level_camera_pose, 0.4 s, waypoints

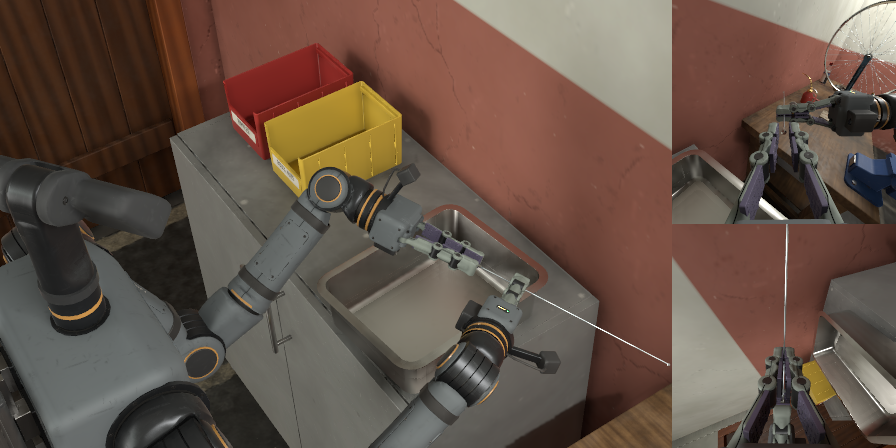R 177 1117 1043, 40 25 88, -34 93 -11, 0. L 109 1096 1083, 85 26 -46, -40 -27 -88, 13. Camera 1382, -5 68 73, 100 8 0
R544779511540525588466593489000 L527774521585526454460473412013

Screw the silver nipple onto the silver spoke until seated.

L527774521585526454476441423013
